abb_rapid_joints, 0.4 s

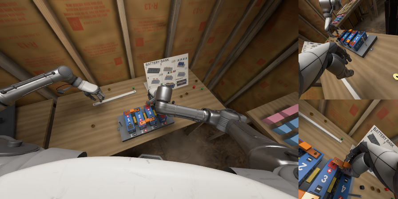R joints 41 27 -69 116 15 -80 61, 532 25 160, 0 -1 -100, 90 44 0, 17, tips 16 34 134, 26 67 135, 7 67 135, -11 47 60. L joints 21 77 -32 109 110 -65 -67, 485 401 193, 0 0 -100, -3 100 0, 28, tips 15 -28 135, 26 -73 135, 6 -72 135, -11 -43 71. Torso joints 923. Base. Head 5 55. Camera 127 10 760, 57 5 -82, 9 -100 0
T_ROB_R: MoveAbsJ [40.7,27.5,-69.4,116.2,15.2,-79.7,61.5], vmax, fine, tool0;
T_ROB_R: g_MoveTo 16.7;
T_ROB_R: Set_thumb [15.8,33.7,134.2];
T_ROB_R: Set_index [25.8,66.8,135.3];
T_ROB_R: Set_middle [6.5,66.6,135.4];
T_ROB_R: Set_ring [-10.9,47.1,60.3];
T_ROB_L: MoveAbsJ [20.7,77.5,-31.7,109.0,109.8,-64.8,-66.9], vmax, fine, tool0;
T_ROB_L: g_MoveTo 28.3;
T_ROB_L: Set_thumb [14.8,-28.2,134.7];
T_ROB_L: Set_index [25.5,-73.1,135.3];
T_ROB_L: Set_middle [6.4,-72.3,134.8];
T_ROB_L: Set_ring [-10.7,-43.4,71.2];
Set_torso [923.1];
Set_base [0.0,0.0,0.0];
Set_head [5.3,55.1];

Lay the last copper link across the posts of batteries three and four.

T_ROB_R: MoveAbsJ [39.6,27.3,-69.9,114.8,13.7,-77.8,61.4], vmax, fine, tool0;
T_ROB_R: g_MoveTo 2.1;
T_ROB_R: Set_thumb [16.3,52.8,128.2];
T_ROB_R: Set_index [24.2,57.7,132.3];
T_ROB_R: Set_middle [5.8,56.6,131.3];
T_ROB_R: Set_ring [-10.9,46.5,60.2];
T_ROB_L: MoveAbsJ [20.7,77.5,-31.7,108.9,109.9,-64.8,-67.0], vmax, fine, tool0;
T_ROB_L: g_MoveTo 28.8;
T_ROB_L: Set_thumb [15.0,-28.2,134.2];
T_ROB_L: Set_middle [6.3,-72.3,134.8];
T_ROB_L: Set_ring [-10.7,-43.4,70.8];
Set_head [5.4,55.1];
